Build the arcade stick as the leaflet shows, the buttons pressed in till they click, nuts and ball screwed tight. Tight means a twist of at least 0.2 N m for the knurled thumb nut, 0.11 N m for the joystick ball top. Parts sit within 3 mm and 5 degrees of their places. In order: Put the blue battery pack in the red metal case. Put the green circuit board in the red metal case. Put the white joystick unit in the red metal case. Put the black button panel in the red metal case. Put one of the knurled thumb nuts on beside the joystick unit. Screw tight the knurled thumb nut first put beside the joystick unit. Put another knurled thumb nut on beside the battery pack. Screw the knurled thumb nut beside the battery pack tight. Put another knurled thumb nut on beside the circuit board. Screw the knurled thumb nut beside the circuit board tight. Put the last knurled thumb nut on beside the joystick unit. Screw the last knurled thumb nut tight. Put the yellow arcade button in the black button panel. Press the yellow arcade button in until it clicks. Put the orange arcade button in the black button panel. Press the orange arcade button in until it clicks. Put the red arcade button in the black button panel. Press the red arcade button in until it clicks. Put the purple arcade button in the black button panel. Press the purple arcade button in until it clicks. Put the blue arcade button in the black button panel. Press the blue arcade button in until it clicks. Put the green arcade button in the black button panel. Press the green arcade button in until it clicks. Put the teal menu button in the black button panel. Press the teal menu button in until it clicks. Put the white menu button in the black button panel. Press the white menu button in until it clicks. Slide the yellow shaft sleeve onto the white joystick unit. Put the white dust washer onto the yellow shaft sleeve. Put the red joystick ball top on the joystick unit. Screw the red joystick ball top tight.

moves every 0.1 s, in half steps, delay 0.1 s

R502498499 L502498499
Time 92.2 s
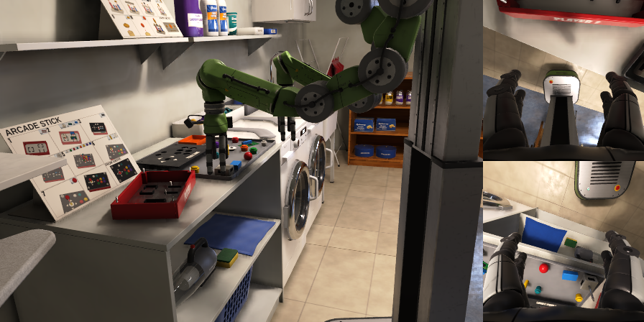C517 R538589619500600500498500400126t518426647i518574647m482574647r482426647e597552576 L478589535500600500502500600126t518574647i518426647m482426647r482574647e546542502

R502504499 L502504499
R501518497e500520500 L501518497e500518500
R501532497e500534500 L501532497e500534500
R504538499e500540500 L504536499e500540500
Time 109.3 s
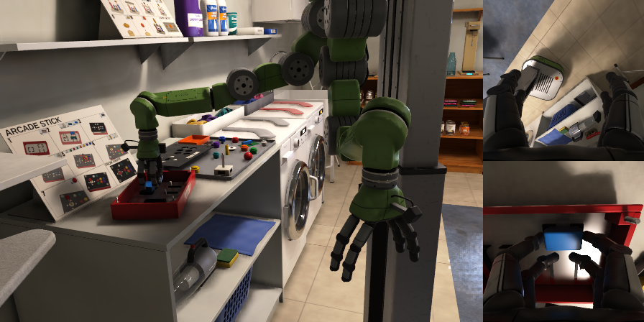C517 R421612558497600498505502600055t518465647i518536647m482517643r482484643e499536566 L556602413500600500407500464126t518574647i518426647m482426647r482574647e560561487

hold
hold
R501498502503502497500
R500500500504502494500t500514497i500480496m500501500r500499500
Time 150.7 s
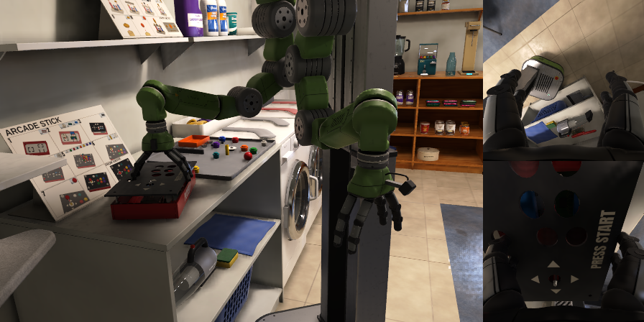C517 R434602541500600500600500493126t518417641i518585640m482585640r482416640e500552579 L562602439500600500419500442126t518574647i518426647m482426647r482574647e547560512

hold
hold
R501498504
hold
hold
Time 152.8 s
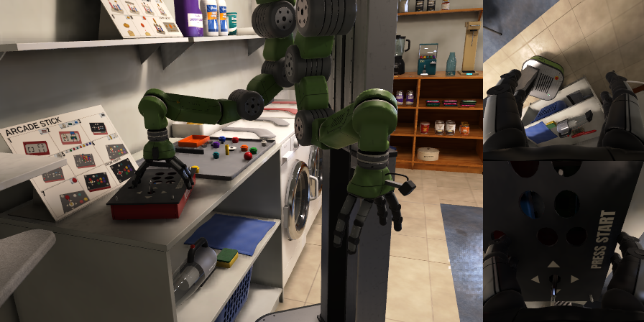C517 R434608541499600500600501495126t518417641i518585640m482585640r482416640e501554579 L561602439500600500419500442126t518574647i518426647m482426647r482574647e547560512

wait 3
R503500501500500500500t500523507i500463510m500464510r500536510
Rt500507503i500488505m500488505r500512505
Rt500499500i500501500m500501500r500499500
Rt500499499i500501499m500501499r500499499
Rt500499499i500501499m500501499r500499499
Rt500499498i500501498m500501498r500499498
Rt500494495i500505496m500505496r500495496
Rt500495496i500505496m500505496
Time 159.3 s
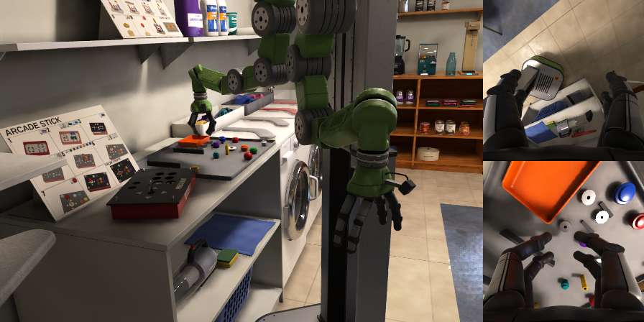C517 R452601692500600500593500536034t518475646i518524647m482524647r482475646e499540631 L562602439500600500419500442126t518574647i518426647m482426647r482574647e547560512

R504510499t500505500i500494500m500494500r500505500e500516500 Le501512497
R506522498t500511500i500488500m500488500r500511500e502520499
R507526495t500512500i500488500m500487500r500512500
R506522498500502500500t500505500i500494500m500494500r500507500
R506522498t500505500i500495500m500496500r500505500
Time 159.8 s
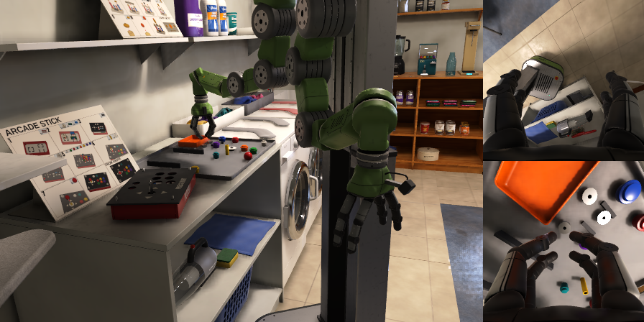C517 R453606691500600500593500536012t518486646i518514647m482513647r482485647e500543630 L561602439500600500419500442126t518574647i518426647m482426647r482574647e547562511

R504518499t500503499i500495498m500495498r500504498
R503518497t500509496i500486494m500486494r500513495
R501518497t500502499i500496498m500496498r500503499
R501518497t500505498i500492497m500493497r500507497
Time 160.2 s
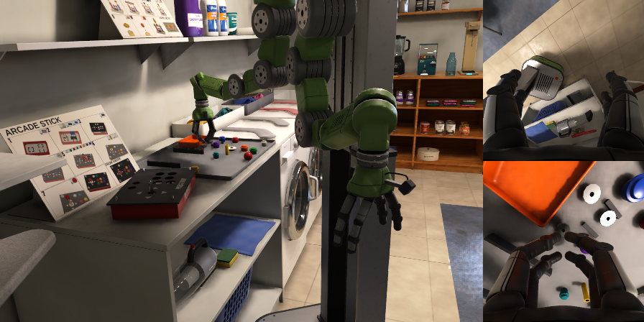C517 R453611691500600500594500535000t518492644i518505644m482506644r482493644e500545630 L562602439500600500419500442126t518574647i518426647m482426647r482574647e547562511

R502514499t500498502i500505502m500505502r500497502
R502508499t500500501i500499500m500498500r500502500
Rt500498501i500505502m500504502r500497502
Rt500498501
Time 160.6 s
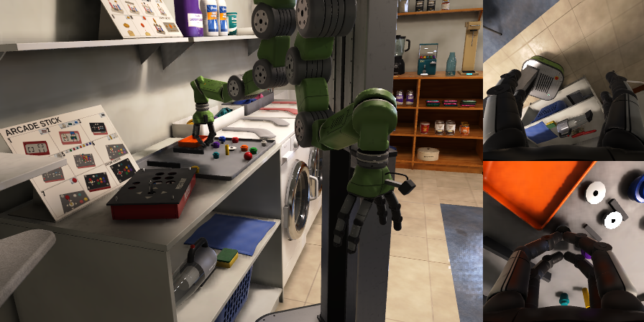C517 R453613691500600500594500535000t518491646i518507645m482507645r482492645e500546630 L562602439500600500419500442126t518574647i518426647m482426647r482574647e547562511

hold
Rt500498501
Rt500498501i500502501
Rt500497501
Ri500502501
hold
Rt500498501i500502501
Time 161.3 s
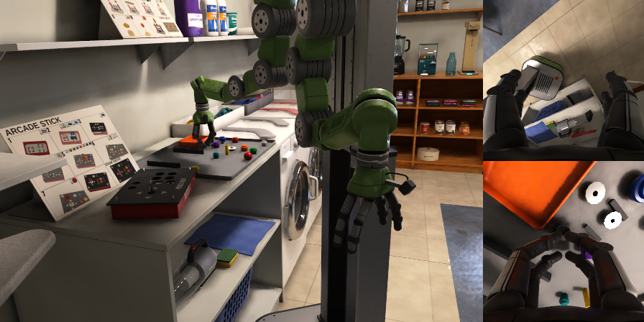C517 R453613691500600500594500535005t518489647i518510646m482510646r482490647e500546630 L562602439500600500419500442126t518574647i518426647m482426647r482574647e547562511

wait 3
Rt500499501
Rt500501500i500502501
hold
R497500492
R494500487t500501499
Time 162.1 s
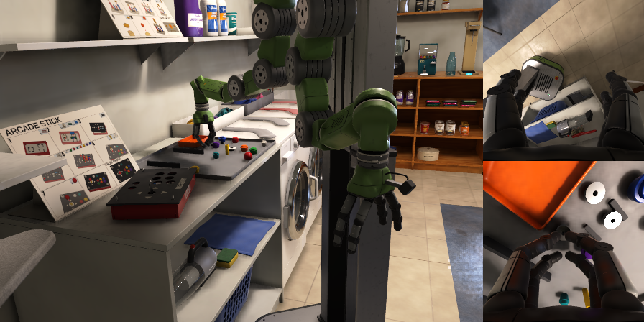C517 R453613691500600500594500535006t518489647i518510647m482510646r482490647e500546630 L562602439500600500419500442126t518574647i518426647m482426647r482574647e547562511

R492502484
R492502484
R490502482
R490502484i500499500
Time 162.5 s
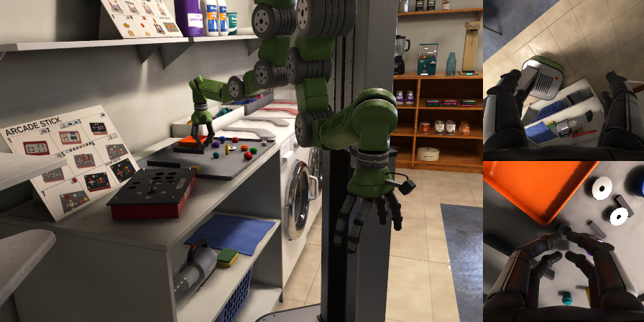C517 R451613689500600500594500535007t518490646i518512647m482510646r482490647e500546628 L562602439500600500419500442126t518574647i518426647m482426647r482574647e547562511

R494502489
Ri500498500
hold
hold
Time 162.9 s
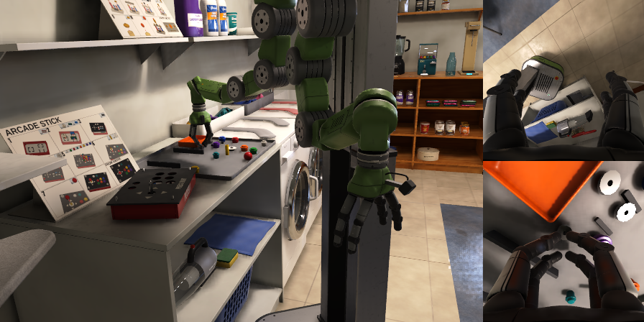C517 R450613687500600500594500535006t518490646i518512647m482510646r482490647e499546628 L562602439500600500419500442126t518574647i518426647m482426647r482574647e547562511

Ri500498500
hold
Ri500499500
R502496499t500498500i500502500m500503500r500497500
R501482497t500492500i500509500m500508500r500492500
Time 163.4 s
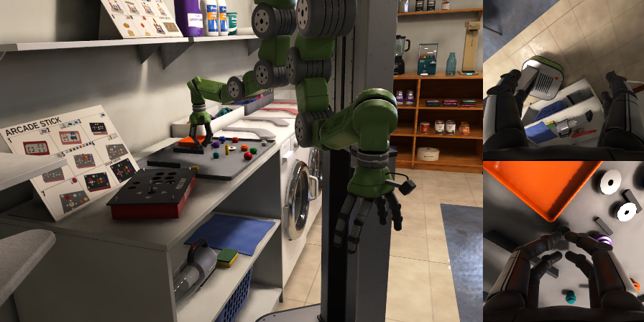C517 R450613687500600500594500535004t518490646i518510647m482510646r482490647e499546628 L562602439500600500419500442126t518574647i518426647m482426647r482574647e547562511

R499464498t500487500i500515500m500513500r500487500
R499458496500504500500t500487500i500514500m500513500r500487500
R500462494500508500500t500492500
R501476496500508500500
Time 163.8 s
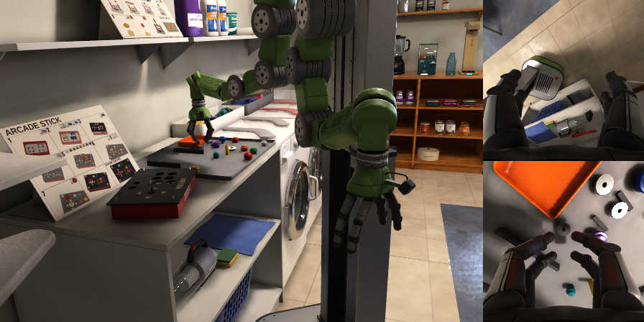C517 R450605686500600500595500532034t518475646i518525647m482524646r482476647e500544627 L562602439500600500419500442126t518574647i518426647m482426647r482574647e547562511

hold
R502498499
hold
hold
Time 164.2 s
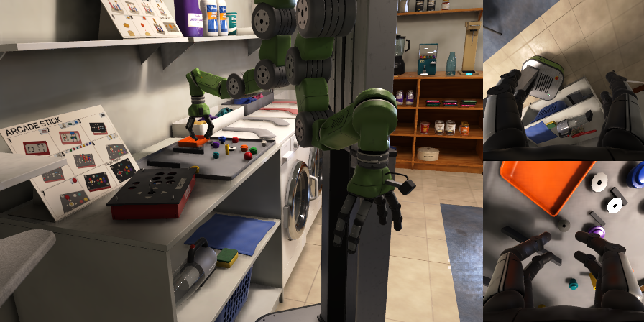C517 R450604686500600500595500531037t518474646i518526647m482526646r482474647e500544627 L562602439500600500419500442126t518574647i518426647m482426647r482574647e547562511

hold
R503516501
R501534504
R501542504
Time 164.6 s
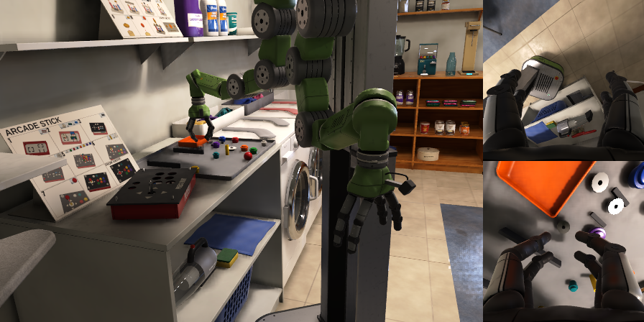C517 R450608687500600499595500531037t518474646i518526647m482526646r482474647e499545628 L562602439500600500419500442126t518574647i518426647m482426647r482574647e547562511

R503540503
R503534501
R502524499
R501512497
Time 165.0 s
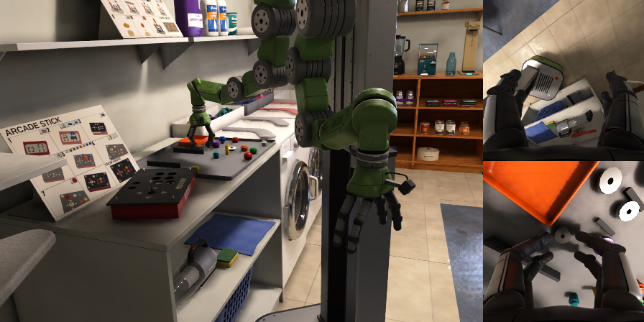C517 R450616687500600499595500531037t518474646i518526647m482526646r482474647e499547629 L561602439500600500419500442126t518574647i518426647m482426647r482574647e547562511

hold
hold
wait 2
Rt500505500i500494500m500495500r500505500
Rt500511500i500489500m500489500r500511500
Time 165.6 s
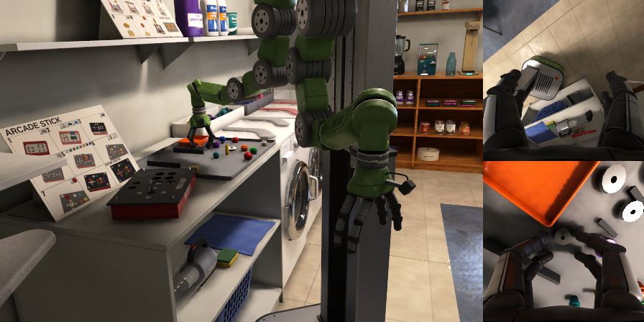C517 R450616687500600500595500531035t518475646i518525647m482525646r482475647e499547628 L562602439500600500419500442126t518574647i518426647m482426647r482574647e547562511

Rt500504500i500497500m500497500r500503500
Rt500504499i500493498m500493498r500507498
Rt500508497i500487496m500489496r500512496
Rt500511496i500483494m500484494r500516494
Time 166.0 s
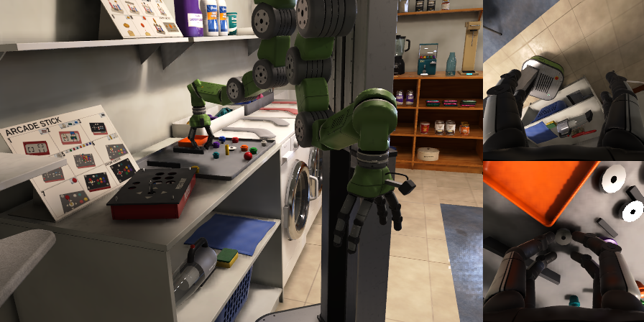C517 R450616687500600500595500531023t518481646i518520646m482517646r482483646e499548628 L562602439500600500419500442126t518574647i518426647m482426647r482574647e547562511

R501484496500498500500t500509497i500487496m500491497r500509497
R501458491t500507498i500492498m500500501r500499501
R500448462500488500500t500505498i500494498m500505502r500495502
R497460418500466500500t500506498i500492497m500503501r500497501
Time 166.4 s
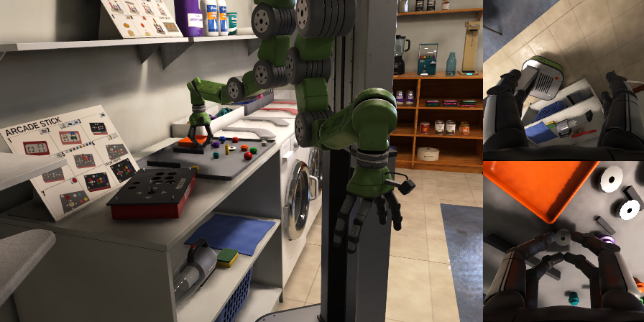C517 R450611686500600500595500532022t518481646i518519646m482508643r482492643e500546626 L561602440500600500419500442126t518574647i518426647m482426647r482574647e547562511

R495474383499450498500t500507498i500490497m500499500r500501500
R495482370499446498500t500508497i500488496m500497499r500503499
R494486367497446499500t500509497i500487495m500495498r500505498
R494488367497446499500t500510497i500485495m500495498r500505498
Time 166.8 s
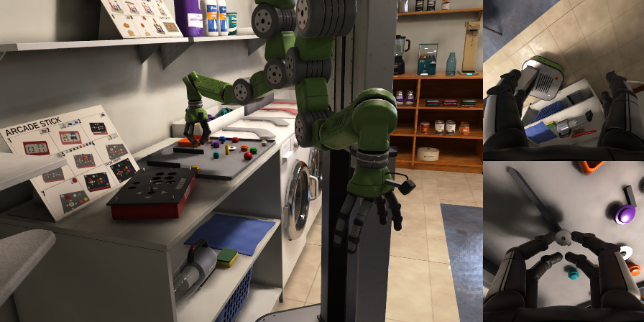C517 R448606661500600501577499563021t518482646i518519646m482508643r482492643e508548610 L562602439500600500419500442126t518574647i518426647m482426647r482574647e547562511

R495488370497446499500t500511496i500483494m500495498r500505498
R495488370497446499500
R493488369498446501500i500484494
R488488369498446501500
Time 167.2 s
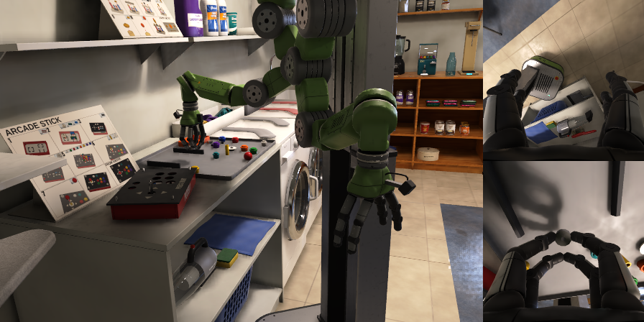C517 R447603633500600501546499589020t518482646i518518646m482506642r482494642e517547599 L562602439500600500419500442126t518574647i518426647m482426647r482574647e547562511

R484488370497446499500
R480490369496446499500
R484490370496446499500
R491488370497448499500e496504489
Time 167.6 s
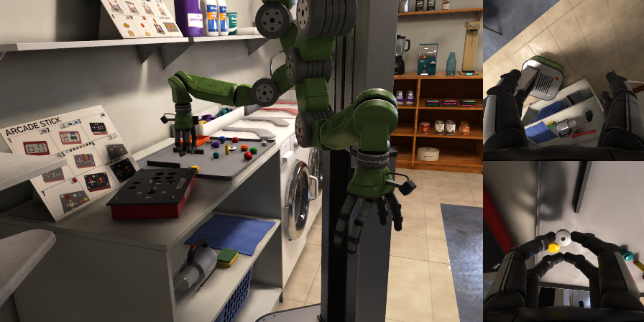C517 R443600601500600501503499600020t518482646i518518646m482506642r482494642e519546595 L562602439500600500419500442126t518574647i518426647m482426647r482574647e547562511

R506488371498448501500e500506487
R524488373496448501500e509502490
R531486375496448499500e505496490
R525488371497448499500
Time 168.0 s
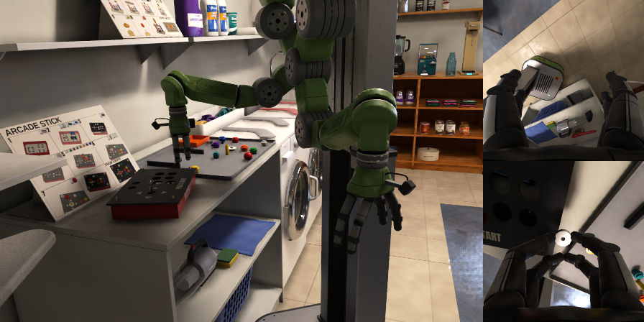C517 R446598577500600501469499595020t518482646i518518646m482506642r482494642e520546593 L561602439500600500419500442126t518574647i518426647m482426647r482574647e547562511

R514488370497448499500
R510488370497446499500
R507488368497446499500
R507488368498446501500
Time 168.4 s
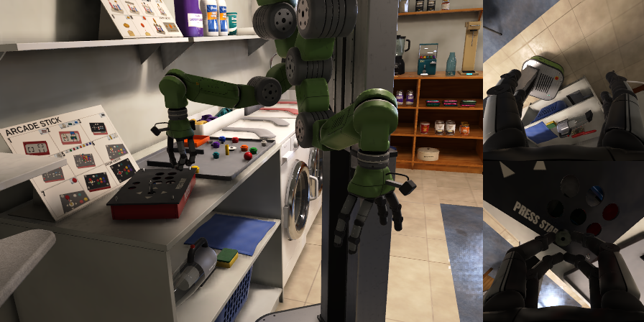C517 R449595549501600501435499576020t518482646i518518646m482506642r482494642e513544585 L562602439500600500419500442126t518574647i518426647m482426647r482574647e547562511

R509490372496448501500
R511494378496450499500
R508508402496464499500
R504524437496482501500
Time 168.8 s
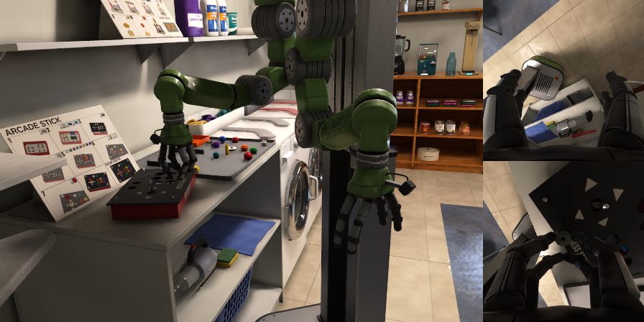C517 R450594522501600501412500547020t518482646i518518646m482506642r482494642e505542573 L562602439500600500419500442126t518574647i518426647m482426647r482574647e547562511

R502528468
R502514489
hold
Rt500510497i500487496m500499500r500501500
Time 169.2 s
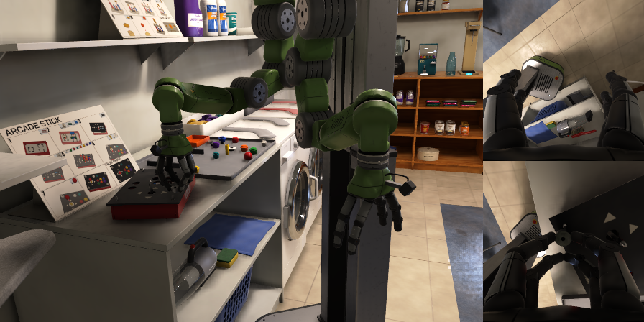C517 R451599516500600500410500543020t518482646i518518646m482506642r482494642e504543571 L561602439500600500419500442126t518574647i518426647m482426647r482574647e547562511

Rt500506498i500492498m500503501r500497501
R501500502t500505499i500494499m500505502r500495502
Rt500505498i500493498
hold
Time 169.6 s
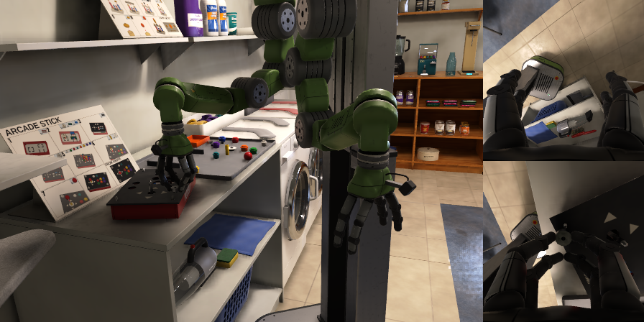C517 R451599516500600500410500543022t518482647i518519647m482510644r482490644e504544571 L562602439500600500419500442126t518574647i518426647m482426647r482574647e547562511

hold
hold
hold
R502498506
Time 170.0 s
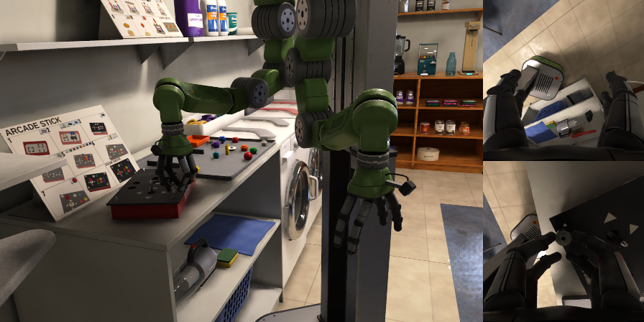C517 R451599516500600500410500543022t518482646i518519647m482511644r482489644e504544571 L562602439500600500419500442126t518574647i518426647m482426647r482574647e547562511

hold
hold
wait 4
R500498500500496500500
R497500497500490500500
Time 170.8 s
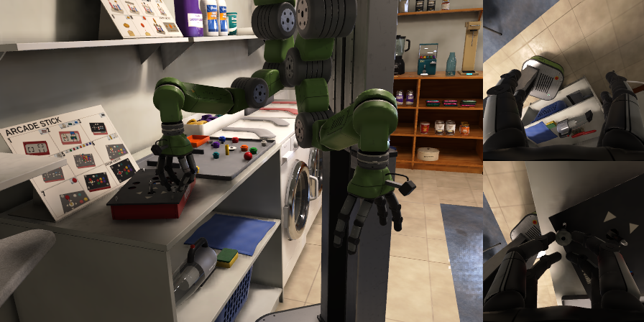C517 R451599516500600500410500543022t518482646i518519647m482511644r482489644e504543571 L562602439500600500419500442126t518574647i518426647m482426647r482574647e547562511

R496502495500484500500
R494502496500482500500
R494500494500482500500
R494500494500482500500
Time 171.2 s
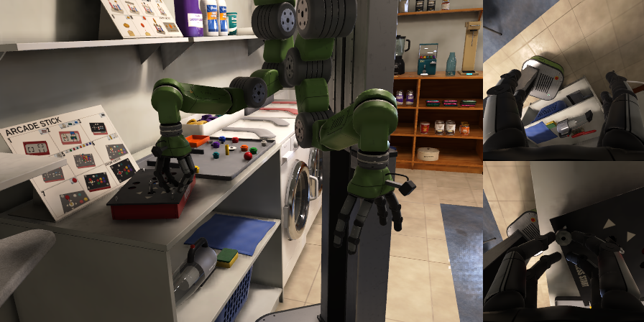C517 R449599515501600500405500530022t518482646i518519647m482511644r482489644e502543569 L562602439500600500419500442126t518574647i518426647m482426647r482574647e547562511

R496502495500484500500
R497504497498488501500
R500508500
R501508502
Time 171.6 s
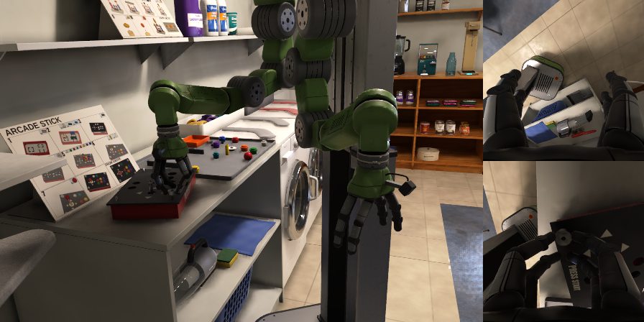C517 R448600514501600500402501522022t518482646i518519647m482511644r482489644e502543569 L561602439500600500419500442126t518574647i518426647m482426647r482574647e547562511

R501508502501500502500
R501510502
R503508501
Ri500492497m500499499r500501499
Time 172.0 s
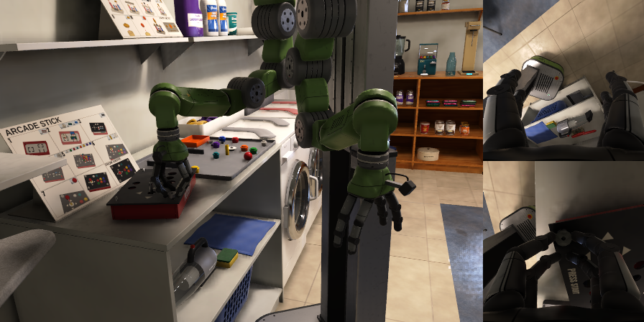C517 R448603514500600500402500522021t518482646i518518647m482511644r482489644e502543568 L562602439500600500419500442126t518574647i518426647m482426647r482574647e547562511

Rt500504499i500493498m500500499r500500499
hold
Rm500501501r500499501
R505500502500512500500
R507500502500534500500
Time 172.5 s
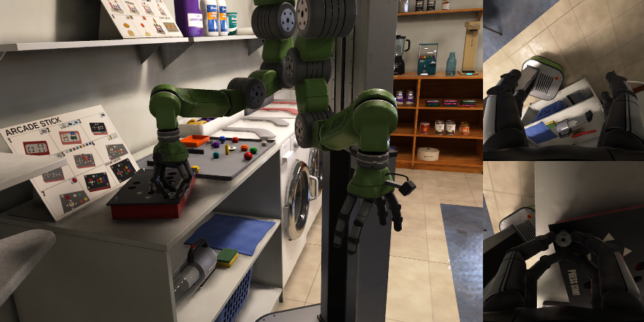C517 R448603513500600500404500528021t518482646i518518647m482512645r482488645e502544569 L561602439500600500419500442126t518574647i518426647m482426647r482574647e547562511

R510500499500562500500
R513500495500590500500t500505498i500491497m500498499r500502499
R512500492500604500500t500506498i500489496m500496498r500504498
R511500490500608500500t500507498i500487496m500495498r500505498
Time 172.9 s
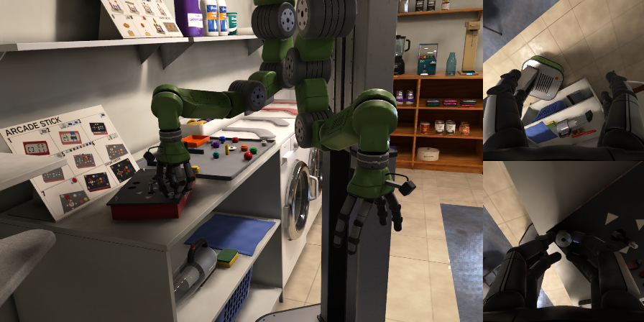C517 R450603512500600500435500576020t518483646i518518646m482510644r482490644e502546568 L561602439500600500419500442126t518574647i518426647m482426647r482574647e547562511

R511500488500610500500t500508497i500486495m500495498r500505498
R506500487500610500500t500509497i500484494m500495498r500505498
R504500486500610500500t500510496m500495498r500505498
R501500485500610500500
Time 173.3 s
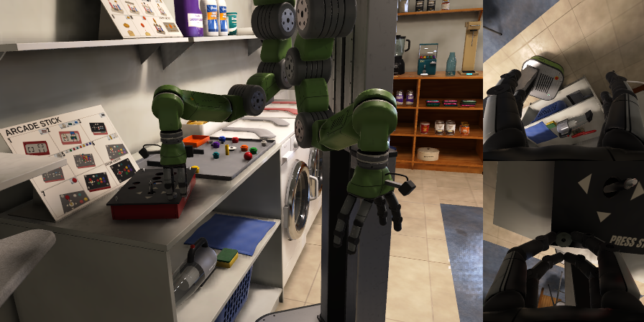C517 R450603509500600501512499599019t518483646i518518646m482506642r482493642e502549566 L561602439500600500419500442126t518574647i518426647m482426647r482574647e547562511

R497498486498610501500
R494498487498610501500t500509497
R492500488500610500500
R489498491500610500500
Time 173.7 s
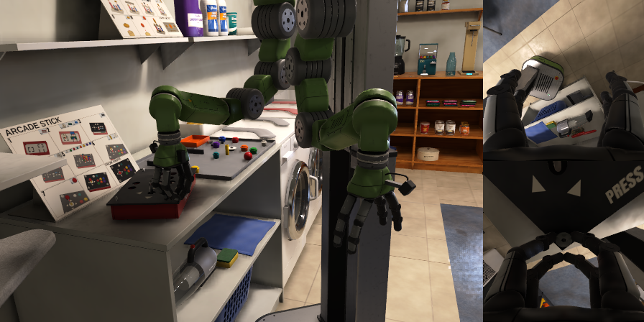C517 R449603507500600500581500558019t519483646i518518646m482506642r482494642e499551563 L562602439500600500419500442126t518574647i518426647m482426647r482574647e547562511

R487498494500610500500
R486498496498610501500
R485500499498610501500
R484500503500610500500
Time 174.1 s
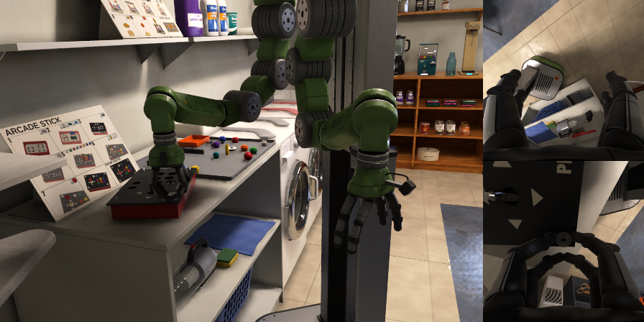C517 R446603506501600500598500479019t519483646i518518646m482506642r482494642e497553562 L562602439500600500419500442126t518574647i518426647m482426647r482574647e547562511

R486498507501610502500
R486498509501610502500
R489500510500610500500
R490500514500610500500
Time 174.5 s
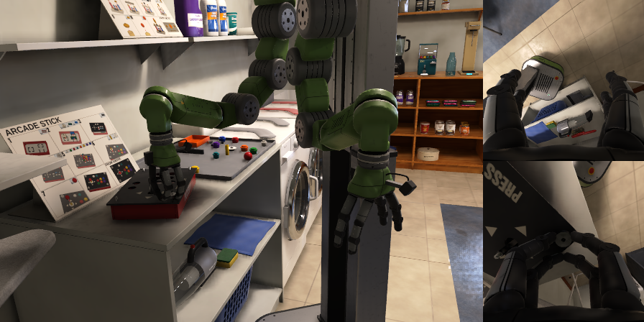C517 R444603508501600500551500414019t519483646i518517646m482506642r482494642e496555562 L562602439500600500419500442126t518574647i518426647m482426647r482574647e547562511

R493498517501610502500
R498498518501610502500
R500500517501610502500
R503500516501610502500
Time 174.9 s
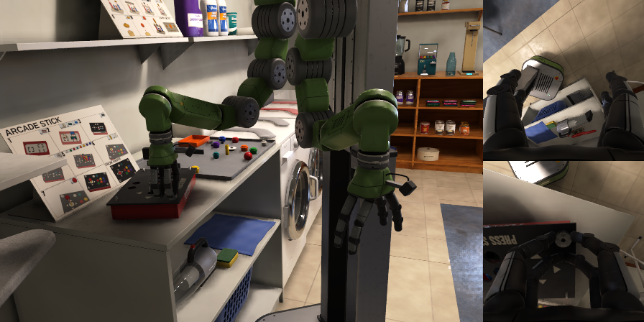C517 R443603511501600501471501404019t519483646i518517646m482506642r482494642e496558564 L562602439500600500419500442126t518574647i518426647m482426647r482574647e547562511

R508498516501610502500
R510500516500610500500
R510500511500598500500
R510500509501578502500
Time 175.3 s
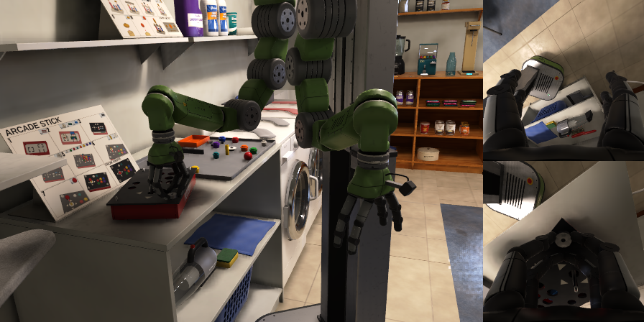C517 R445603513500600500409500460019t519483646i518517646m482506642r482494642e498560565 L562602439500600500419500442126t518574647i518426647m482426647r482574647e547562511

R508500506501552502500
R504500505500524500500
hold
hold
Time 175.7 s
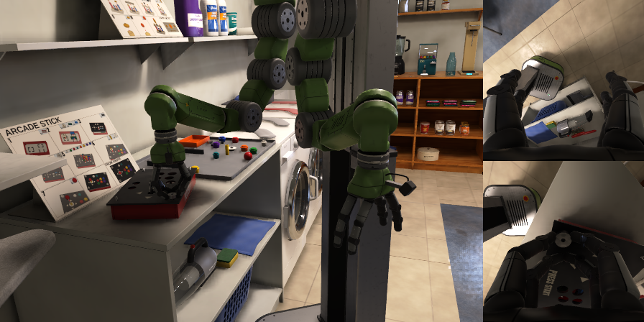C517 R446603513500600500403500476019t519483646i518517646m482506642r482494642e498561566 L562602439500600500419500442126t518574647i518426647m482426647r482574647e547562511

R501500504500496500500t500508497i500488496m500497499r500503499
R499500504500490500500t500503499i500496499m500499500r500501500
R499500504500480500500t500499500i500501500m500501500r500499500
R497500503500464500500t500499500i500501500m500501500r500499500
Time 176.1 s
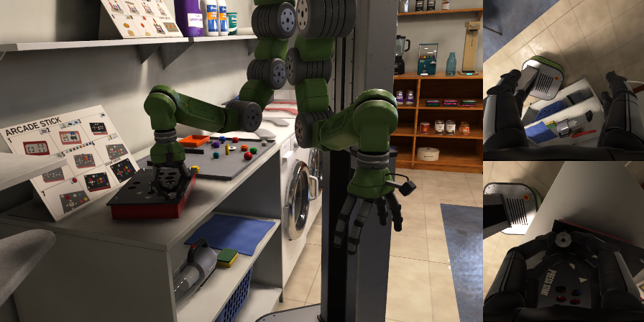C517 R446603513500600500405501468021t519482646i518519646m482507643r482493643e498561566 L562602439500600500419500442126t518574647i518426647m482426647r482574647e547562511

R492500501500430500500t500498500i500501500m500502500r500498500
R488500496500400500500t500498500i500502500m500503500r500497500
R490498491498388501500t500495500i500505500m500508501r500492501
R494498487498384501500t500496500i500505500m500511502r500489502
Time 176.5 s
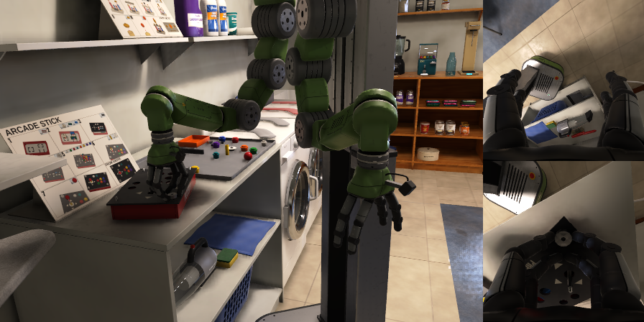C517 R443603512501600500445501417027t519479646i518522647m482511643r482489643e497559565 L561602439500600500419500442126t518574647i518426647m482426647r482574647e547562511

R495496487500382500500i500503500m500511503r500489503e494480489
R499498485500384500500m500508502r500492502
R503498484498384501500m500505502r500495502
R506500487498384501500m500503501r500497501
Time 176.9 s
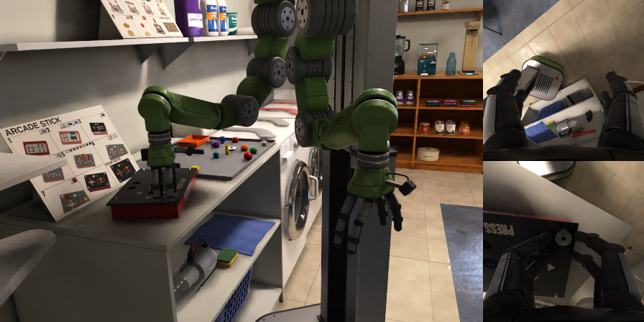C517 R443603509500600500529500404033t519476646i518524647m482522646r482478646e496555563 L562602439500600500419500442126t518574647i518426647m482426647r482574647e547561511

R509498489500384500500
R511498490500386500500
R514498493498384501500
R518498496500384500500
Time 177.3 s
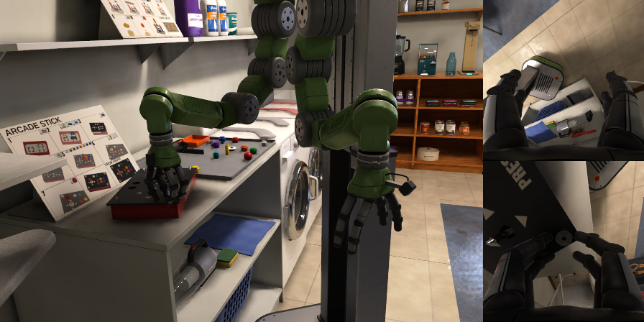C517 R445603506500600500592500461033t519476646i518524647m482523646r482477646e497554562 L562602439500600500419500442126t518574647i518426647m482426647r482574647e547561511

R519498500500384500500
R516498503500384500500
R517500507500384500500
R516498509499384498500
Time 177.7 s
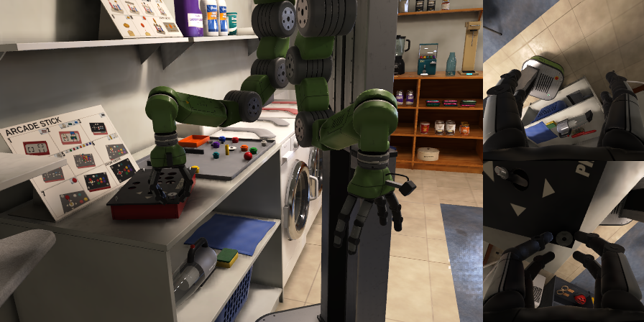C517 R448603506500600501589500546033t519476646i518524647m482523646r482477646e499552563 L562602439500600500419500442126t518574647i518426647m482426647r482574647e547561511

R514498510499384498500
R511500513500384500500
R508500516498386501500
R507498519500384500500
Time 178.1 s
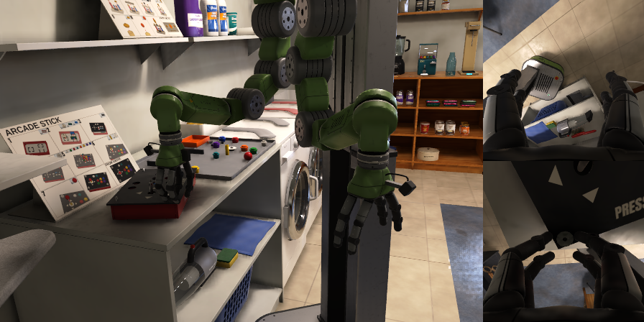C517 R451603508500600500522500598033t519476646i518524647m482523646r482477646e501551565 L561602439500600500419500442126t518574647i518426647m482426647r482574647e547561511

R502498518500384500500
R498500518500388500500
R497498516500408500500
R498498511500432500500
